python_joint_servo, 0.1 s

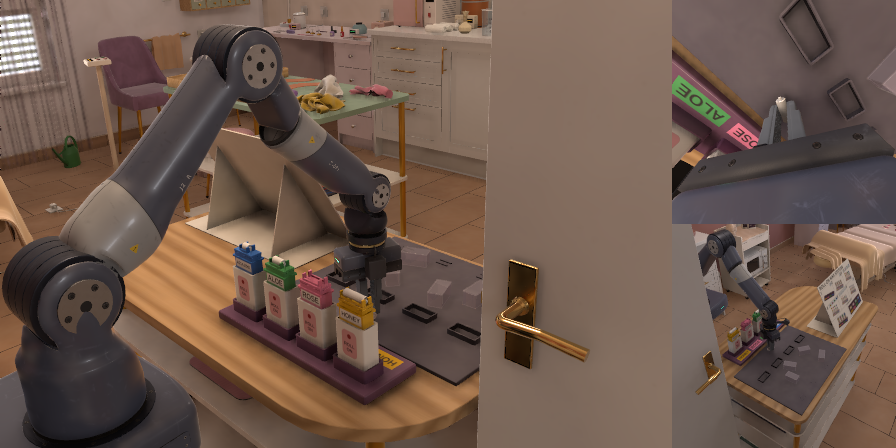R joints 5 56 76 0 48 -67, 578 -45 37, 1 0 -100, 88 -47 1, 12. Torso joints 543. Base. Camera -258 -742 647, 68 63 -38, 66 -75 -5
arm.servo_j([0.088, 0.978, 1.319, 0.000, 0.837, -1.169])
arm.gripper.move(0.012)
torso.move(0.543)
base.move(0.000, 0.000, 0.000)

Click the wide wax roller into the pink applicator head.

arm.servo_j([0.092, 0.867, 1.402, 0.000, 0.872, -1.235])
arm.gripper.move(0.000)
